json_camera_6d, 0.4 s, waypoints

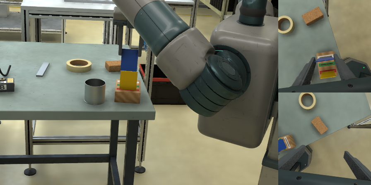R 30 -332 1687, -8 91 40, 43 -33 84, 128. L -33 -147 1504, -7 77 63, 100 7 3, 59. Camera 634, 8 -91 -40
{"right": {"position": [0.030, -0.332, 1.687], "rotation": [-0.898, -0.238, 0.370, 0.433, -0.330, 0.839], "gripper": 0.128}, "left": {"position": [-0.033, -0.147, 1.504], "rotation": [0.018, -0.630, 0.777, 0.997, 0.069, 0.033], "gripper": 0.059}}

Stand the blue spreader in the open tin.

{"right": {"position": [0.030, -0.332, 1.687], "rotation": [-0.898, -0.239, 0.369, 0.433, -0.331, 0.838], "gripper": 0.128}, "left": {"position": [-0.078, -0.149, 1.446], "rotation": [0.028, -0.734, 0.679, 0.997, 0.068, 0.033], "gripper": 0.049}}
